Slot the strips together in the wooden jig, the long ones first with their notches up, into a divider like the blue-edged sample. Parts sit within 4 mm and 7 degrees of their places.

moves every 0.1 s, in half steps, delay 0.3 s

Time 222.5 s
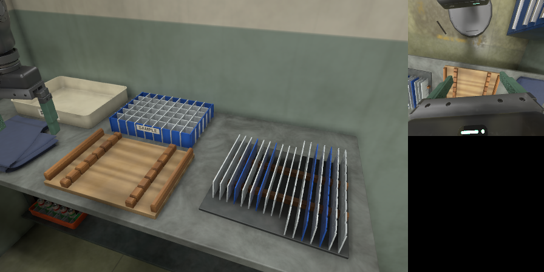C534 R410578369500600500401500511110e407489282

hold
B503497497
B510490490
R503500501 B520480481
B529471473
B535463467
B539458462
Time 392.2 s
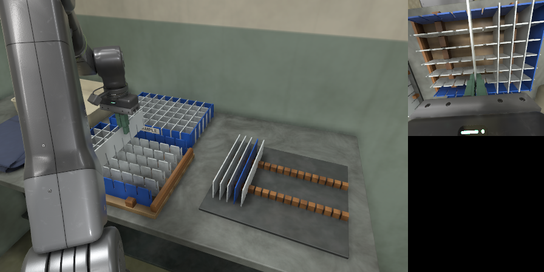C534 R433623435501600499406501535002e438509362

hold
hold
hold
hold
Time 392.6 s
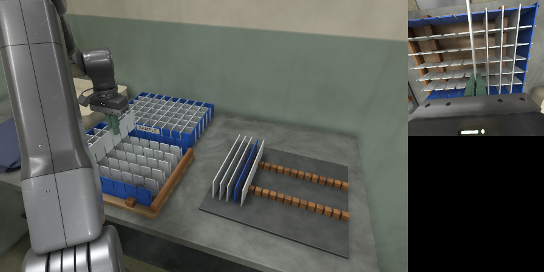C534 R429624435500600500406500535002e437509362

R503498498
R505498496
R505498496
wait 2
R502506499502500499500
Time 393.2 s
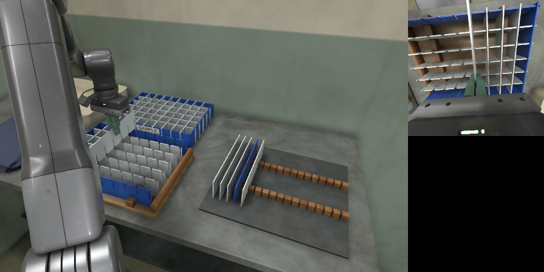C534 R430624435500600500406500535002e437509362

R502516499
R502528499503500500500
R502536499
R502534496
R502530496
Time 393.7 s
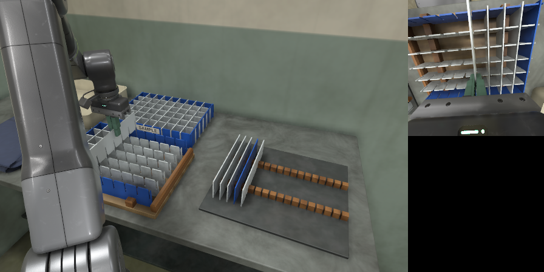C534 R430627435500600501406500535002e436510364

R502520496
hold
hold
hold
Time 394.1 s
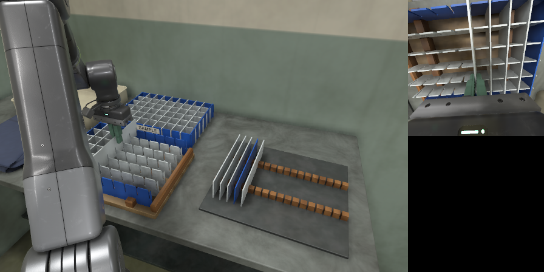C534 R430634435500600502406500535003e436512366

R500504497502498499500
R500510497503498498500
R500516497
R500522497
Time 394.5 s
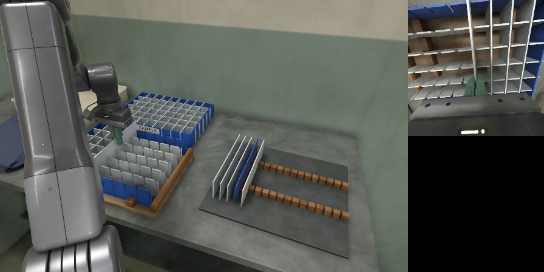C534 R430634435500600501406500535002e435513367

R500526497
R502528496500500500500
R501530494500500500500
R500532493
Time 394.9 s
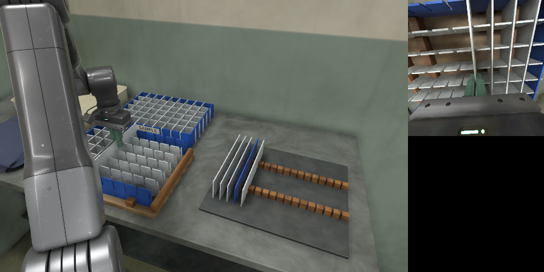C534 R430638436501600502406500534002e435514369

R500528493497500500500
R502516496
R500508497
hold
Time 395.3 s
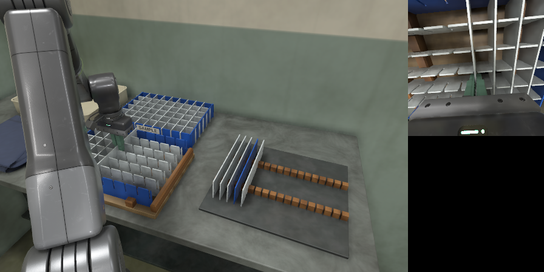C534 R430643436501600503406500535003e433517372

hold
R502498499500500500500
hold
hold
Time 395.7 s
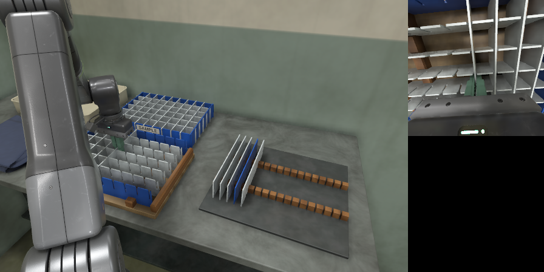C534 R430644436501600502406500535002e433517372

hold
R500500497500500500510
hold
hold
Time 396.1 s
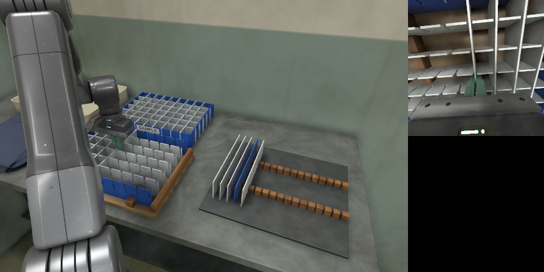C534 R430644436501600501406500535002e434517372

hold
R502494499
R502484496
R504464495
R505434496
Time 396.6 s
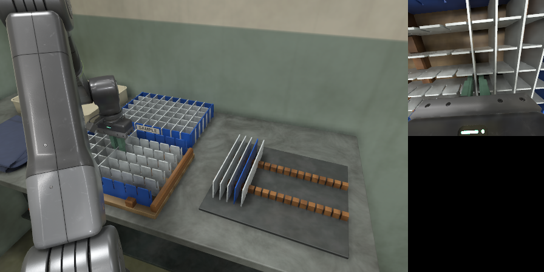C534 R430644436501600501406501535012e433517372

R518416497
R542420493
R569438489
R588464487498502501500
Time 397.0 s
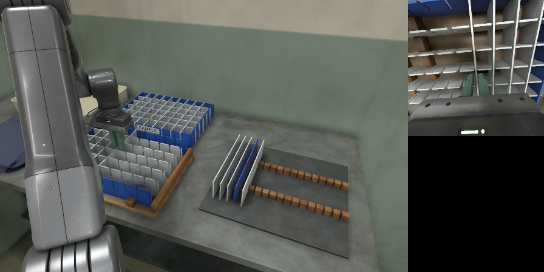C534 R431634435501600501406500535012e436511365

R599486486
R601498485
R602500484
R602498484500502500500
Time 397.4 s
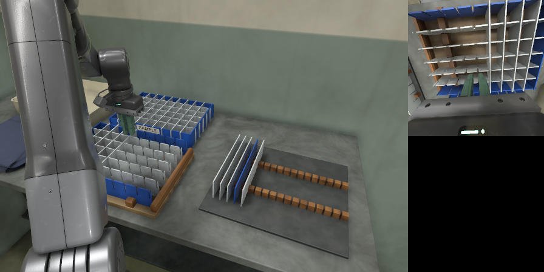C534 R447623433500600501407500535012e446506360

R602498484
R601500485
R601500485499502498500
R601500485
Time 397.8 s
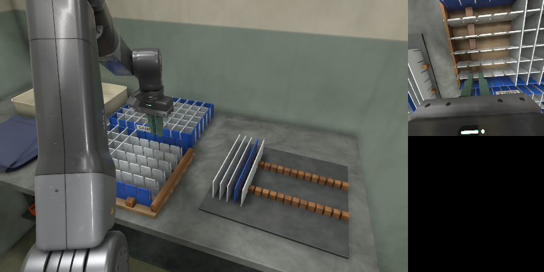C534 R470623431500600501407499536012e457505360

R601498485
R602498487
R602498487502502499500
R601500485
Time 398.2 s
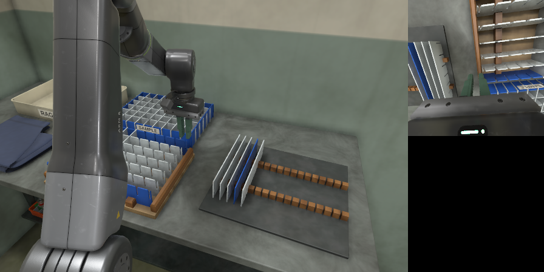C534 R492623428500600500407500537012e467506360

R601500485499502498500
R601500485
R599498486500502500500
R596498486
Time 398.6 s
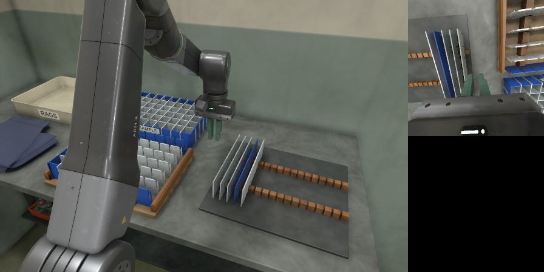C534 R515623425500600500408500538012e478509361

R583498488
R558500492
R534498495
R512498496
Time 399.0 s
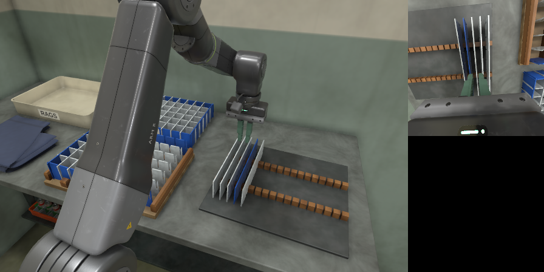C534 R537623422500600500408500539012e489513363

R500498497
hold
hold
hold
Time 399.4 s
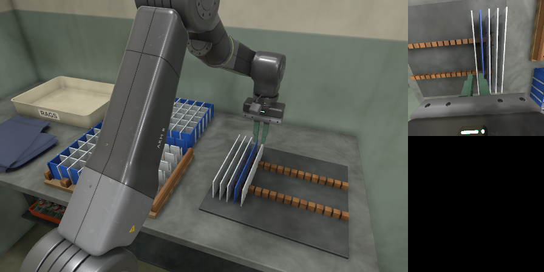C534 R543623421500600500408500539012e491514363

hold
R496498501
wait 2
R496500498
hold
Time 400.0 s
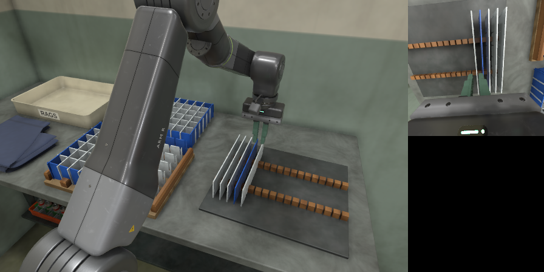C534 R543623422500600500408500539012e491514363

R499498498
R499508498
R499524498
R499548498
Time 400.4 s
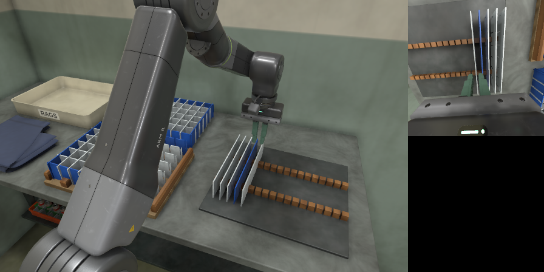C534 R543623421500600500408500539012e491514363

R499570498
R499572498500502500500
R499560498
R499546498
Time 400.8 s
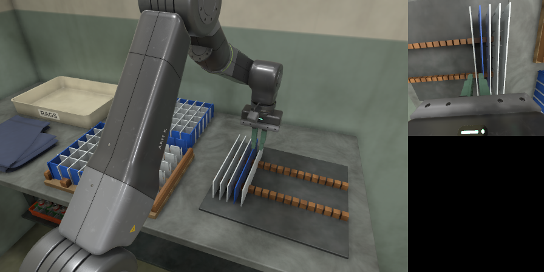C534 R543633421500600500408500539012e493518367

R499534498
R499522498
hold
hold
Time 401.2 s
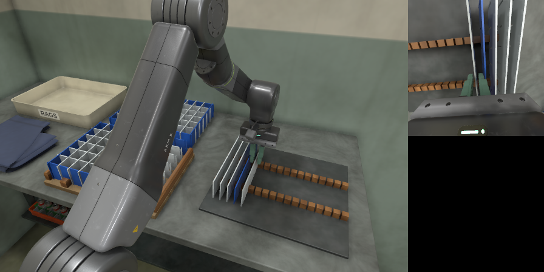C534 R543645421500600500408500540012e496523371

R499496498500500500488
R499498498
hold
hold
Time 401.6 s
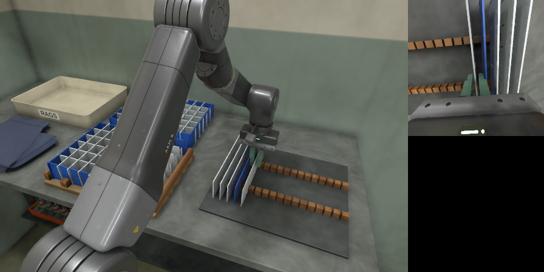C534 R543646421500600500408500540012e496524372

hold
hold
hold
hold
R499482498
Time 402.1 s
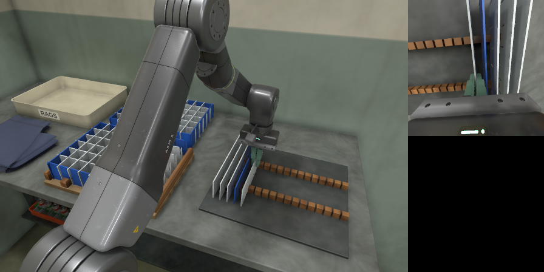C534 R543646421500600500408500540002e496524372

R499462498
R499436498
R496416498
R483408500
R462418503
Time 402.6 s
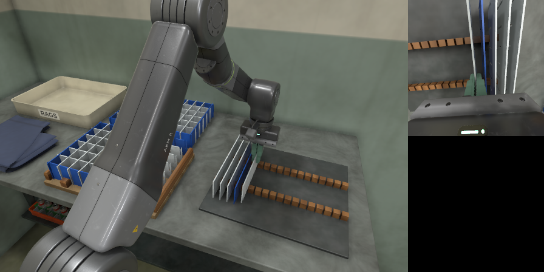C534 R543638421500600500408500540002e494520369

R432448506
R404476509500498500500
R391492511
R390498509500498500500
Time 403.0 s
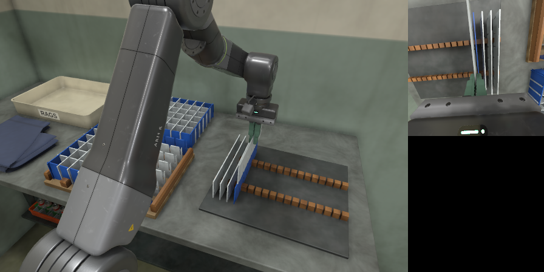C534 R535622422500600500408500540002e486512362

R392500508
R393498510500498500500
R391498511
R391498511501498502500
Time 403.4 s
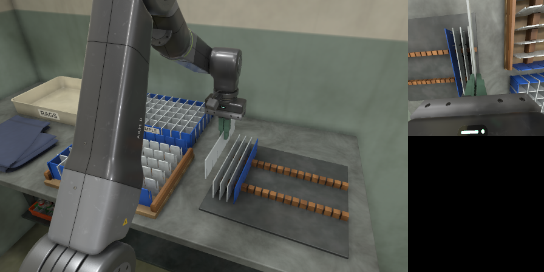C534 R511621425501600500408501539002e474507360

R392500508
R392500508498498501500
R392498508
R393498510501498502500
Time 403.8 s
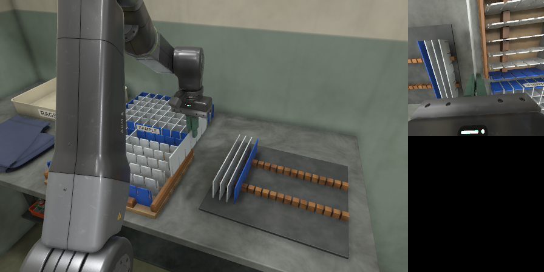C534 R487621427501600500407501537002e463505358

R393500510501498502500
R394502509501498502500
R396508510
R402510508500498500500
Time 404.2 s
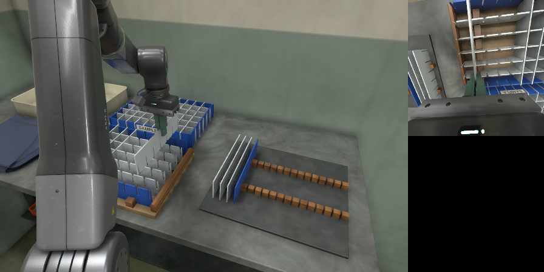C534 R462621430501600500407501536002e452504358

R426510505
R454506502
R480502500
hold
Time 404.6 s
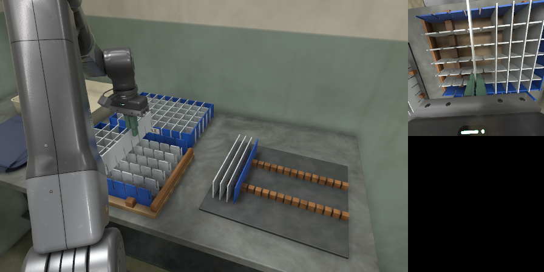C534 R442623432501600499406501535002e442506360

R502498499501500502500
hold
R502500496
R504508495
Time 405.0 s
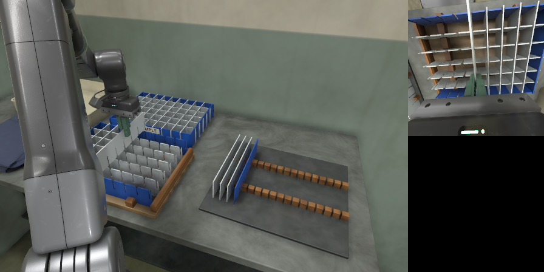C534 R439624432500600500406500535002e441507360

R504516495503500500500
R502528496
R500536497
R500536497
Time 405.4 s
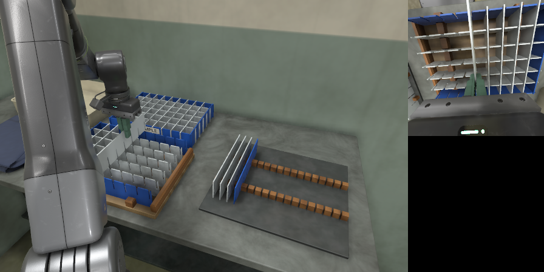C534 R439626432500600501406500535002e441507361

R500530497
R500520497
hold
hold
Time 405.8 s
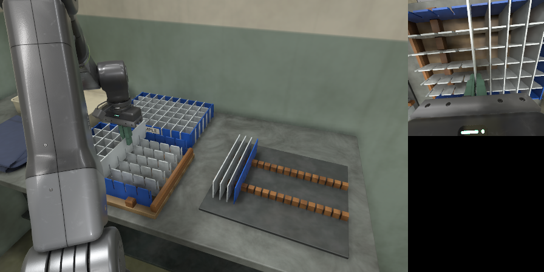C534 R439633432500600501406500535002e440510365

hold
R502506499503500500500
R502512499504500499500
R502518499
R503522498
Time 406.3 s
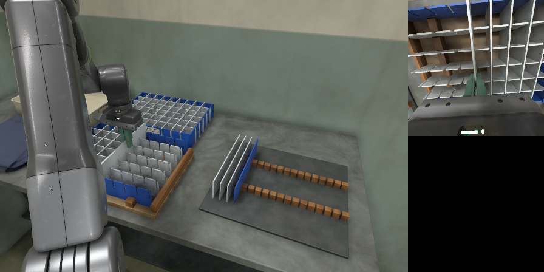C534 R439634432500600501406500535002e440510365

R503524498
R502528496500500500500
R501530494
R501528494
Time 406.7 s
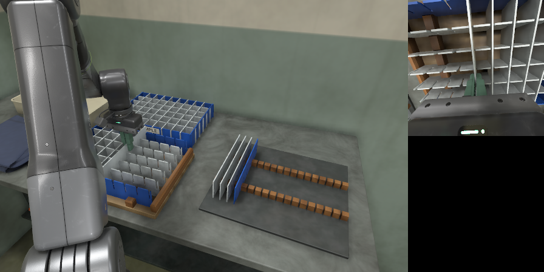C534 R439638432500600502406499535003e439512367

R500520497
R502514499
R500510497498500501500
hold
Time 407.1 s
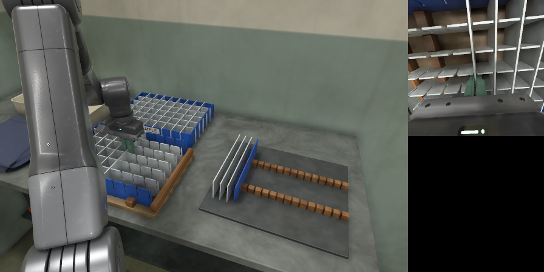C534 R439644432500600502406499535002e438515370

hold
R502500499500500500500
hold
hold
hold
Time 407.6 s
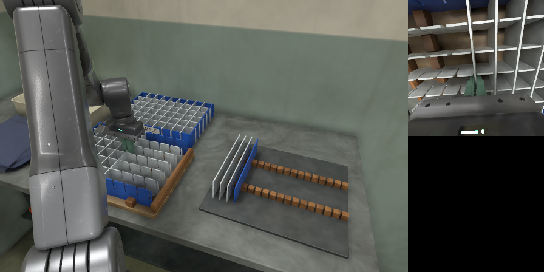C534 R439644432500600502406499535002e439515370

R500498497
hold
hold
hold
R502498499500500500510
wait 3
R500496497
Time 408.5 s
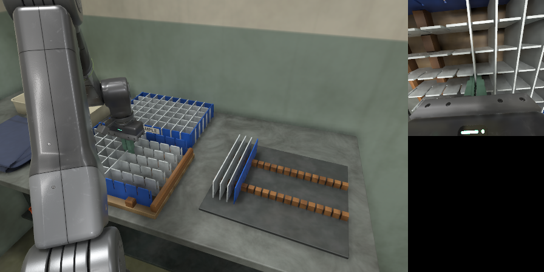C534 R439644432500600502406500535004e438515370

R500486497498500501500
R502468496
R506436495
R516414495
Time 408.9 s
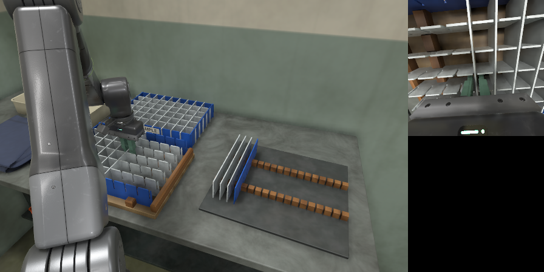C534 R439643432500600502406499535012e439514370

R547418493
R577438493500502500500
R596466491
R606488489
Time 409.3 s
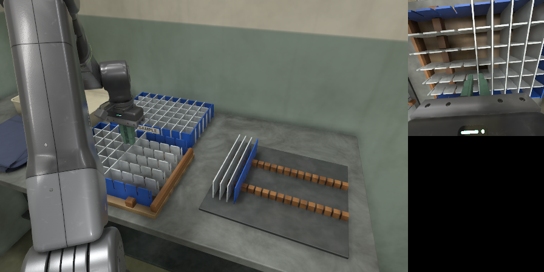C534 R444627431500600502406499535012e443507361

R610500488499502498500
R609500489
R608500487500502500500
R608500487500502500500
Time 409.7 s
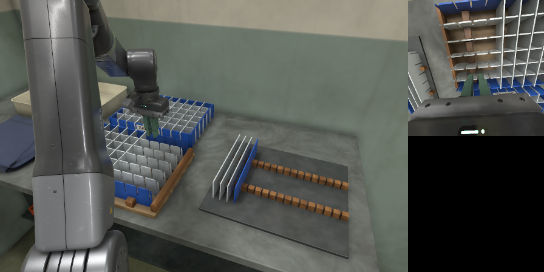C534 R467623430500600501407499536012e454505359

R609500489
R609498489499502498500
R608498487
R607498490500502500500
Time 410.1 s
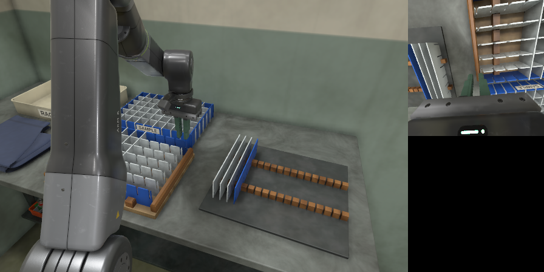C534 R491623428499600501407499537012e465506360

R609500489
R608500487
R603500488499502498500
R594500490
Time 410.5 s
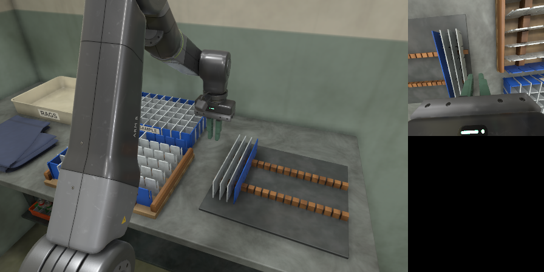C534 R515623426499600501408499539012e477509362

R572500494
R545498494
R518498497
R503498498
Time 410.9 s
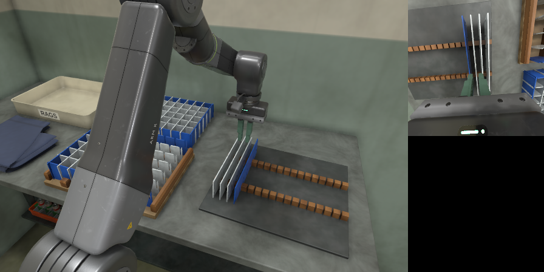C534 R536623424499600500408499539012e487513363

hold
hold
R497514500
R497534500
R498558501
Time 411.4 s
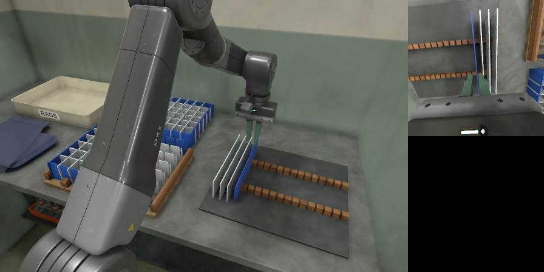C534 R538623423499600500408500539012e489514364

R498572501502500499500
R497568500
R498552497
R499540498
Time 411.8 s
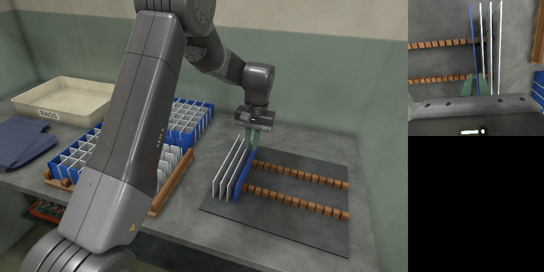C534 R538635424500600500408500539012e491518368

R499530498
R499516498
hold
hold
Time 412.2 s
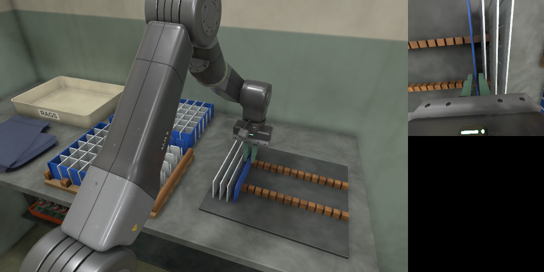C534 R538645424500600501408500539012e493523372

R499498498500500500488
hold
hold
hold
hold
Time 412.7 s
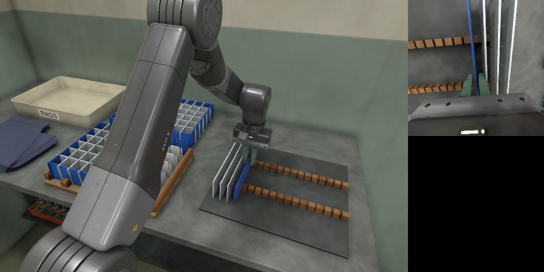C534 R538646424500600500408500539012e493523373

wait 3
R499484498
R499464498
R499440498
R496424498
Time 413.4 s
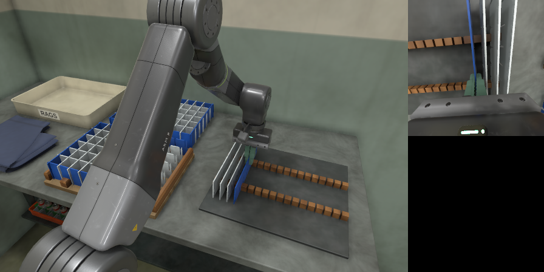C534 R538645424500600500408500539002e493523372

R486414498
R473418497
R444442494
R414472491500498500500
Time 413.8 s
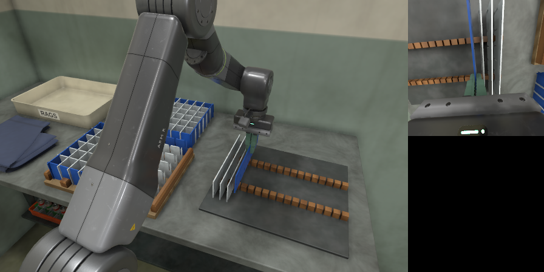C534 R537629424500600501408500539002e489515366

R398490491
R396496490500498500500
R396498490500496500500
R396500490
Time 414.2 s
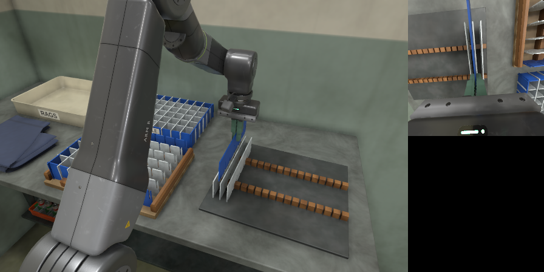C534 R520621422500600501408500539002e479508359

R398502491500498503500
R400504489500498503500
R401508491500496500500
R408510491
